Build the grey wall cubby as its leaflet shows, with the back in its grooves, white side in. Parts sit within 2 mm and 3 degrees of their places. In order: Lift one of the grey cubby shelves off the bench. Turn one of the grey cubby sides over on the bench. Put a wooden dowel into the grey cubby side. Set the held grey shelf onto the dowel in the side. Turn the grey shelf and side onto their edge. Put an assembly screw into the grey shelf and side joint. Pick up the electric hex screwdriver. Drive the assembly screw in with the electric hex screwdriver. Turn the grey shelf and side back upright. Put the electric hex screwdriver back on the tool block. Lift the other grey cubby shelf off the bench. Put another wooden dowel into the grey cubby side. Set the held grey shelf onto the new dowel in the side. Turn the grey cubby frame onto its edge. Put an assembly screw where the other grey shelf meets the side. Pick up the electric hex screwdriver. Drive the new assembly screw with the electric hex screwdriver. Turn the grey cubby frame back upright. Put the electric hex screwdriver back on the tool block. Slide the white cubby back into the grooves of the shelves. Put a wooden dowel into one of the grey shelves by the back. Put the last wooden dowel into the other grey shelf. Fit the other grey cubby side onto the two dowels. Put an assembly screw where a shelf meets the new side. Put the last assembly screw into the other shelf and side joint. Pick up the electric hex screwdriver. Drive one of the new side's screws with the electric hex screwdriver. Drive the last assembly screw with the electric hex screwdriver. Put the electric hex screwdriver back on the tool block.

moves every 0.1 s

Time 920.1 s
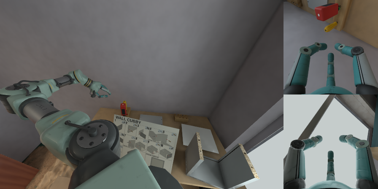C536 R621660211566575491508505600050t500467647i529517647m472516647e585621147 L433606400555578531438563453024t500520647i517490646m483490646e394549313 E557536

L494504505521519521500e502478501
L493505505524523525500e503474501
L493505505527528528500e504471501
L494504505529532531500e506468502
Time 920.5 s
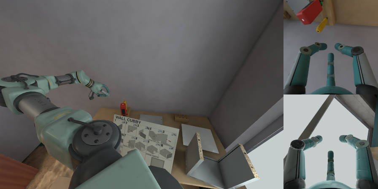C536 R621660211566575491508505600050t500467647i529517647m472516647e585621147 L431608403545581538418554480024t500520647i517490646m483490646e395542313 E557536

L496502504530536533500e508465502
L498501503531539535500e510463503
L501500501531542537500e513461505
L504499499531544538500e515461506
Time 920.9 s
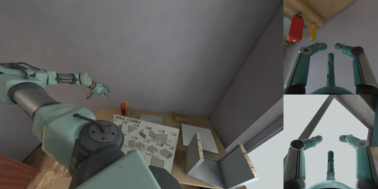C536 R621660211566575491508505600050t500467647i529517647m472516647e585621147 L430609405532581550407515534024t500520647i517490646m483490646e397531313 E557536

L507498496530545539500e518461508
L509497493529545539500e520463510
L512496490528545539500
L514496488526545538500e524466512
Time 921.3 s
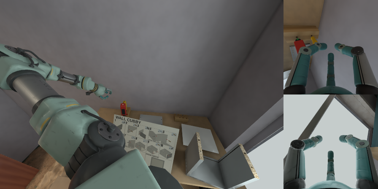C536 R621660211566575491508505600050t500467647i529517647m472516647e585621147 L432609403525575561437465569024t500520647i517490646m483490646e403519316 E557536

L517495485525543536500
L517495484523541533500
L517495482521538531500
L516495481519535528500
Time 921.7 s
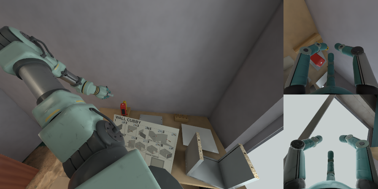C536 R621660211566575491508505600050t500467647i529517647m472516647e585621147 L437608399527569567487434574024t500520647i517490646m483490646e411510320 E557536

L516495481517531526500
L514495482516527522500
L513495484513523519500
L510495486511519515500
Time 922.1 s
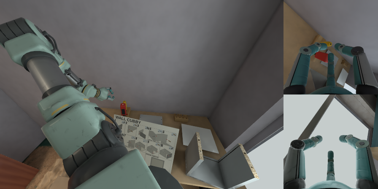C536 R621660211566575491508505600050t500467647i529517647m472516647e585621147 L441607395530566569520425563024t500520647i517490646m483490646e418505324 E557536

L507496489508514511500
L505497492506510507500e508496505
Le506498504
hold
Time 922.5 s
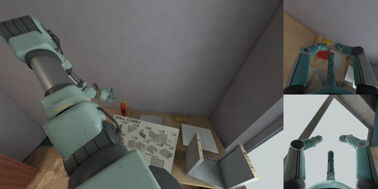C536 R621660211566575491508505600050t500467647i529517647m472516647e585621147 L444606392533564570536423553024t500520647i517490646m483490646e420503325 E557536

hold
L500498498
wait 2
B500500498
B500500490
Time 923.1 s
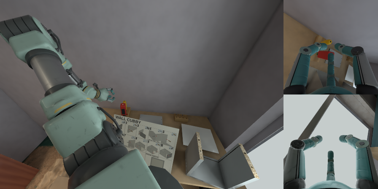C536 R621660211566575491508505600050t500467647i529517647m472516647e585621147 L444606392533564570536423553024t500520647i517490646m483490646e421503325 E557536

B500500478
B500500465
B501501453
B501501442
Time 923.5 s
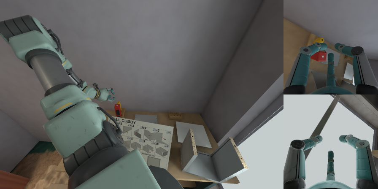C536 R621660212566575491508505600050t500467647i529517647m472516647e585621147 L444606392533564570536423553024t500520647i517490646m483490646e421503325 E557536

B501501433
B501500425
B501501419
B501501415
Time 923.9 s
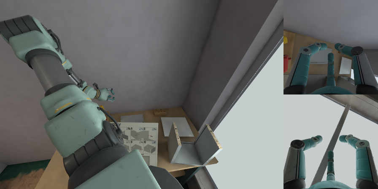C536 R621660211566575491508505600050t500467647i529517647m472516647e585621147 L444606392533564570536423553024t500520647i517490646m483490646e421503325 E557536

B500501414
B501500415
B501501418
B501501423
